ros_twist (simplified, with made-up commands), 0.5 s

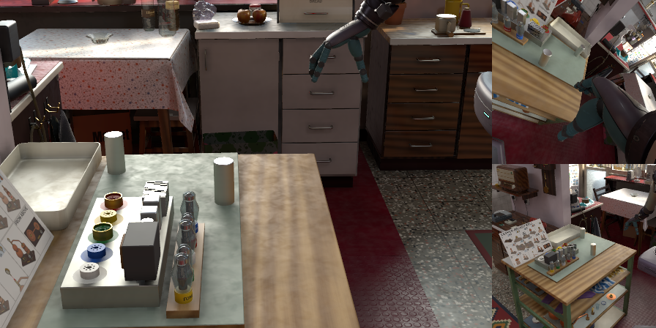R 436 -175 274, 0 0 -100, 100 0 0, 96, tips 15 -12 123, 21 106 124, 4 106 125, -13 107 122, -28 104 102. Base. Camera 490 1385 703, 10 -92 -39, -99 -10 -1

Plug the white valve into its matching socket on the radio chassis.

twist: {linear: {x: 0.003, y: 0.002, z: -0.001}, angular: {x: 0.00, y: 0.00, z: 0.00}}
gripper: {position: 0.096}
thumb: {thumb_x: 0.000, thumb_y: 0.000, thumb_z: 0.000}
index: {index_x: 0.000, index_y: 0.000, index_z: 0.000}
middle: {middle_x: 0.000, middle_y: 0.000, middle_z: 0.000}
ring: {ring_x: 0.000, ring_y: 0.000, ring_z: 0.000}
little: {little_x: 0.000, little_y: 0.000, little_z: 0.000}
cmd_vel: {linear: {x: 0.143, y: 0.236}, angular: {z: 0.137}}
